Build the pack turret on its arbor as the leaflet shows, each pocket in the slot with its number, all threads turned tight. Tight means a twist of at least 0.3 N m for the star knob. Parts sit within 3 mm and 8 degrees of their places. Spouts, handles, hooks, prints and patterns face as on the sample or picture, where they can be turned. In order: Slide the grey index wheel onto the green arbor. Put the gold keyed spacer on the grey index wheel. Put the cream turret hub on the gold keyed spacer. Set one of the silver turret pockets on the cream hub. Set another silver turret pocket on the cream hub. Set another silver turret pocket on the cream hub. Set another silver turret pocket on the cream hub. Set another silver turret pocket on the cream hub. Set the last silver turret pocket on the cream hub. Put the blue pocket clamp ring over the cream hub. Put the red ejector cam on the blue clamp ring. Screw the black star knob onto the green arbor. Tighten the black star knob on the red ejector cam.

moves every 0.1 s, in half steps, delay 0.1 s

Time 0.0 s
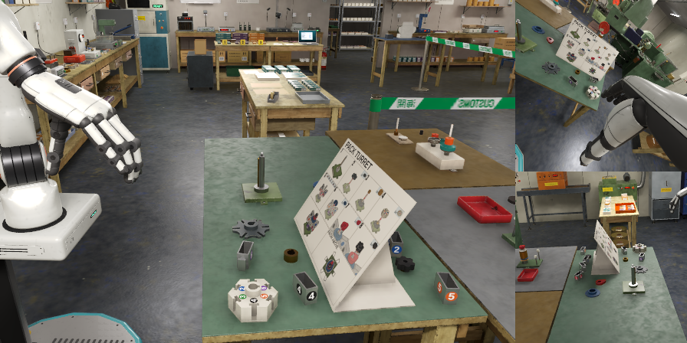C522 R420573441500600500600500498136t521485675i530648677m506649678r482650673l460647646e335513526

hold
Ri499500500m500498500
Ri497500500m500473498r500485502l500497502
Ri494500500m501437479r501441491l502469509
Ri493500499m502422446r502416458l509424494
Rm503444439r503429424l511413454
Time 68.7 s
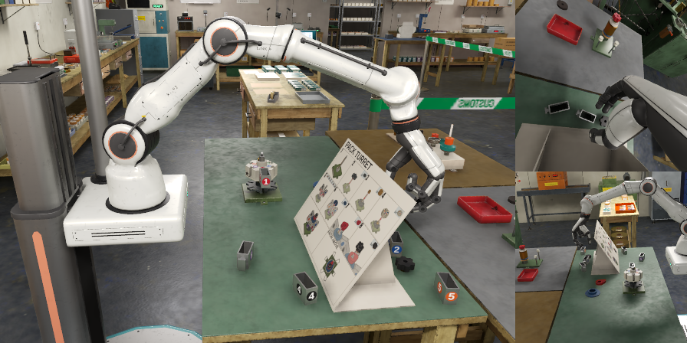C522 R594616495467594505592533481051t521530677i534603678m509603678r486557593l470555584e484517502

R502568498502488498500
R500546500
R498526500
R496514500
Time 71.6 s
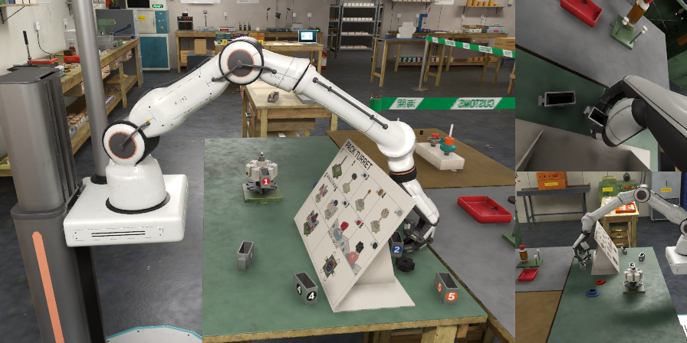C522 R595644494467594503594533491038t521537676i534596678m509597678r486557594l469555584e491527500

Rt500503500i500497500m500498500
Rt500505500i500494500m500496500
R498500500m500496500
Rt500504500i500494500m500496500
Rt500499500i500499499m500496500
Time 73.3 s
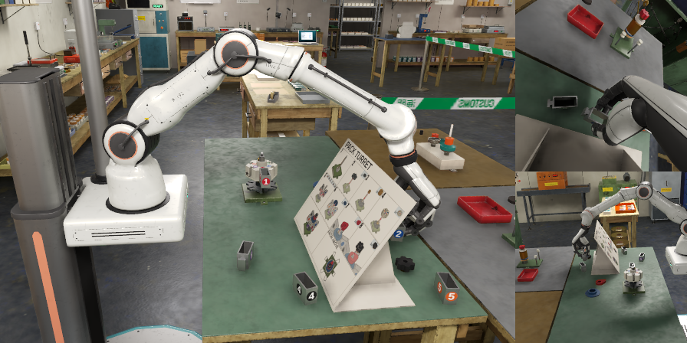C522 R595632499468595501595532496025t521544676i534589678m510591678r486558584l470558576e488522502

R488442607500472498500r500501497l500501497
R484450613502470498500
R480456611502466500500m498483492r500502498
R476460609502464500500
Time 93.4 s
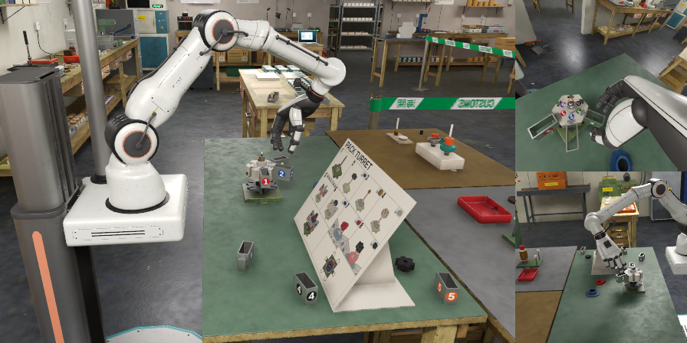C522 R526610591484595472446515582049t521532676i534602678m509602678r486557587l469556578e472513538

R600488447500530496500r500501505l501500502
R604500443500534494500r500501505l500500502
R602508443500536494500l500500502
R597514439500538494500l500500502
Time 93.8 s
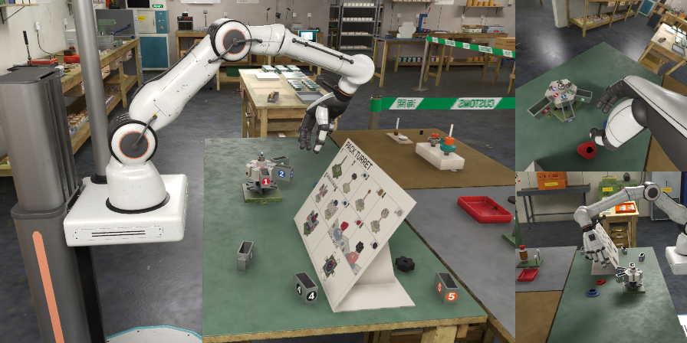C522 R549607580480595477468516593050t521531676i534602678m509602678r486557593l469556581e481518532

R591516432499540492500l501500502
R586514422499542492500l501500503
R580514417499542492500
R570516411499542490500
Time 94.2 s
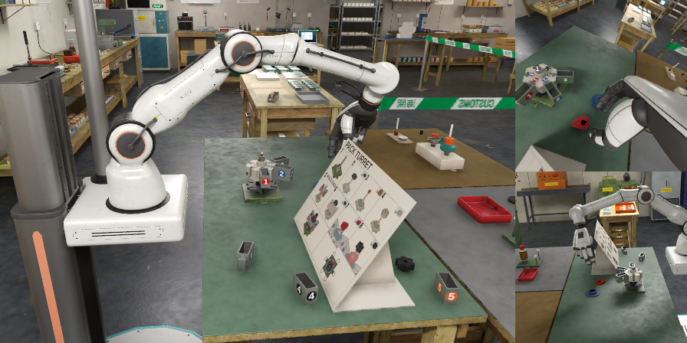C522 R568611565477596483498517598050t521531676i534602678m509602678r486557594l470556583e488525524

R563516408499544490500
R553514401497544492500
R545514399495544492500
R537514396495546492500
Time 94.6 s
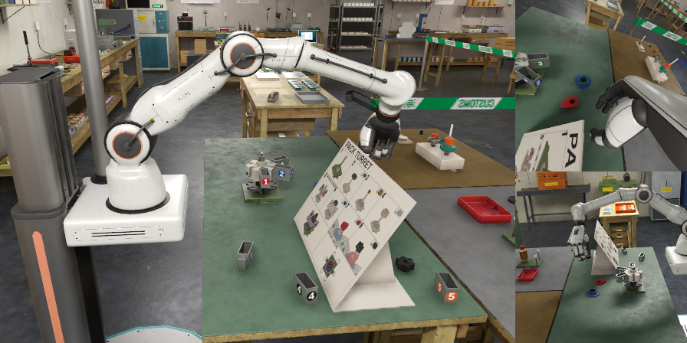C522 R581614545476596488531519593050t521531676i534602678m509602678r486557594l470556584e490525514

R531514396494544494500
R529514394494544494500
R531514394494544494500
R529514394494544494500
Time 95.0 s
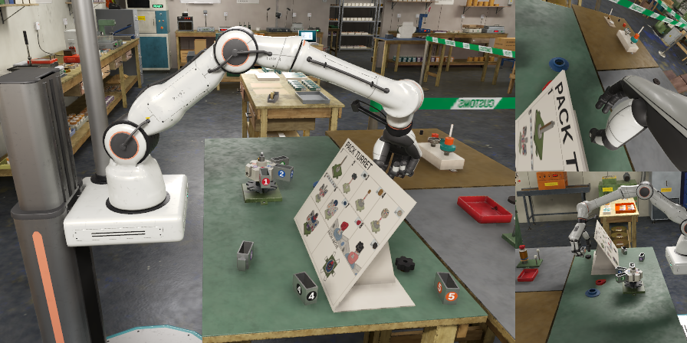C522 R588617523476597493561520577050t521531676i534602678m509602678r486557594l470556584e488522505

R530516392492544495500
R530516392492542495500
R532516392492542495500
R529516394492540497500
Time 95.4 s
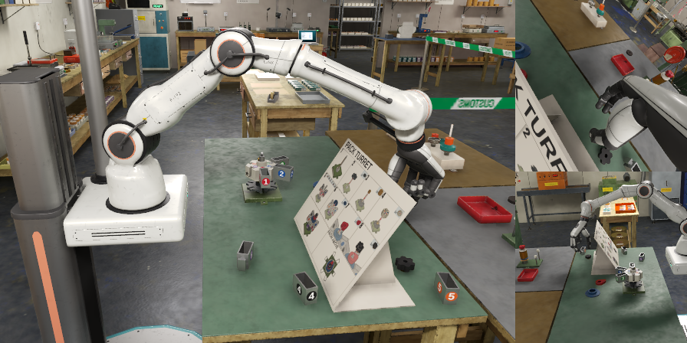C522 R595620500477597497583521552050t521531676i534602678m509602678r486557594l470556584e487522497

R532514392492540497500
R532516388492538497500
R532516386492536499500
R532520388492534499500
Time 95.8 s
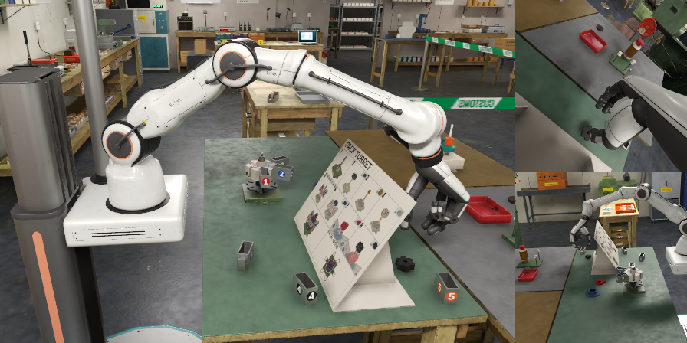C522 R602624476477597500594522525050t521531676i534602678m509602678r486557594l470556584e490527490

R534522390492532499500
R529528398492526499500
R524530413494520498500
R516532445496514498500
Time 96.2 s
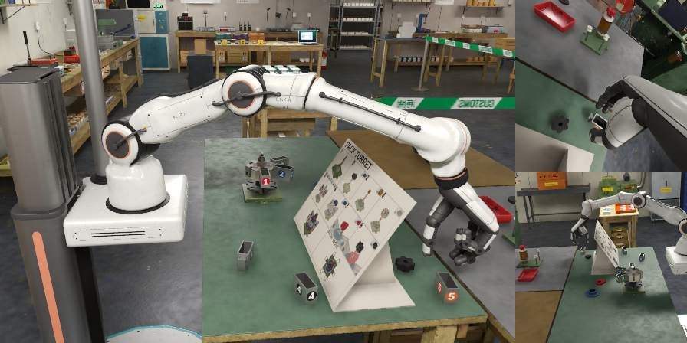C522 R609629453476597501597524503050t521531676i534602678m509602678r486557594l470556584e495541482

R508530470
R503522492496502498500
R500512498
hold
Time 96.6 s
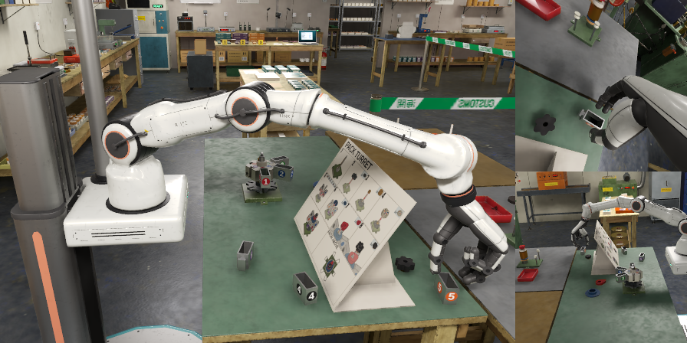C522 R611635447477597501597523497050t521531676i534602678m509602678r486557594l470556584e498549478

R498500502500500500500
hold
hold
hold
hold
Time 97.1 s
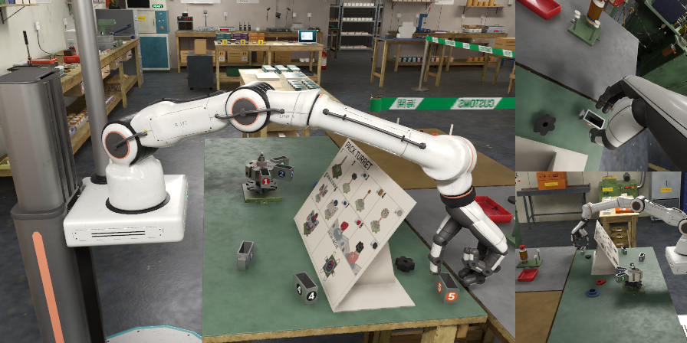C522 R611635447477597501597523497050t521531676i534602678m509602678r486557594l470556584e498549479

R498498502
R498498504
R498498506
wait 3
R496506500t500504501i500495500m500495500
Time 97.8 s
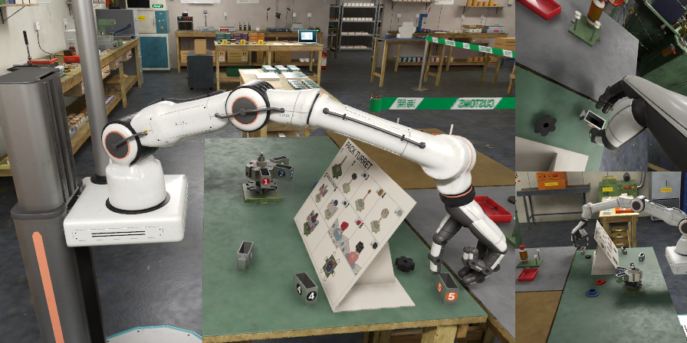C522 R611635448477597501597523497050t521531676i534602678m509602678r486557594l470556584e498548479

R494516498498500500500
R494524500t500504500i500495500m500495500
R496526500t500503500i500499500
R498524500t501511497i499495499m500495498r500501497l500500498
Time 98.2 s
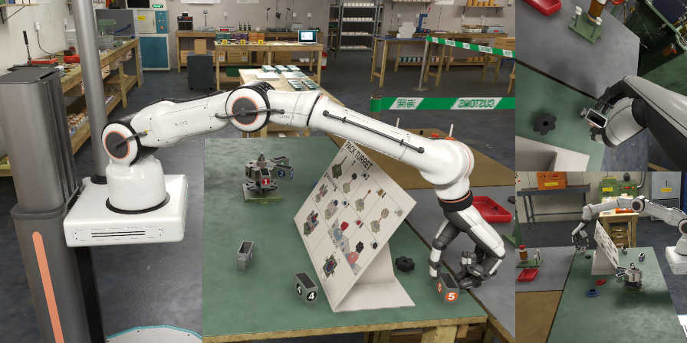C522 R611638447477597500597523497042t521534677i534598678m509597678r486557594l470556584e498549479

R498520500t500502500i500499500m500499500r499500500l500499500
R498510502t501508498i500495499m500496499r500500498l500500498
R496506502t501511498i500494499m500494499r500500496l501501496
Rt500497501i500501501m500501501r500500501l500500501
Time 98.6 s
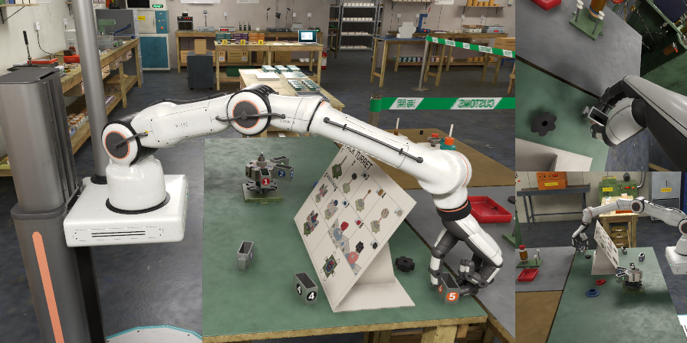C522 R611643447477597500597523497033t522540676i533595678m509594677r486557593l470555584e498550479

Rt499493502m500504501
Rt499493502i500504501r500500503l500500503
Rt500497500i500502500r500500501l501500501
Rt500504500i500496500m500497500
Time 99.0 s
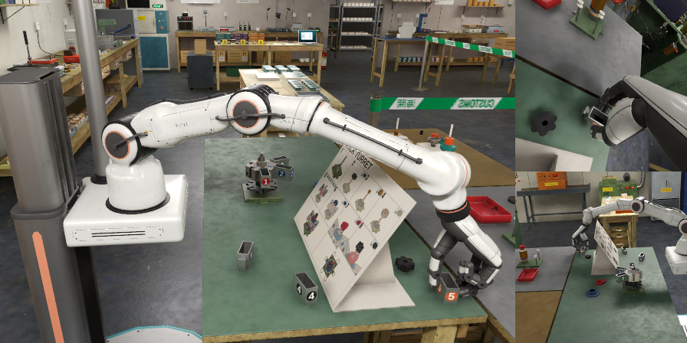C522 R611644447477597500597523497037t521537677i533595678m509596678r486557593l469555584e498550479

Rt500508500i500494500m500495500
R500498502t500506500i500494500m500495500
Rt500505500i500493500m500495500
R498500502t500502499i500498499m500499499
